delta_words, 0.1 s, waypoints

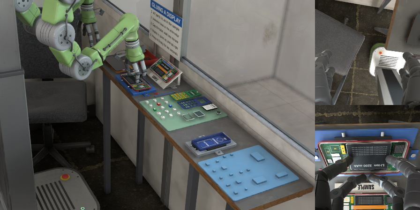R -44 924 1876, 15 98 8, -47 0 88, 60, tips 19 -34 147, 18 42 147, -18 9 141, -18 -10 141. L -297 883 2175, 0 100 0, 57 0 -82, 126, tips 18 74 147, 18 -74 147, -18 -74 147, -18 74 147. Base. Camera 961, 2 49 87, 100 -5 0

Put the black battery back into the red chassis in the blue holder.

R down 5 cw 1 close 14t500516497i500473495m500500500r500500500 L right 0 tipaway 0 B500500500
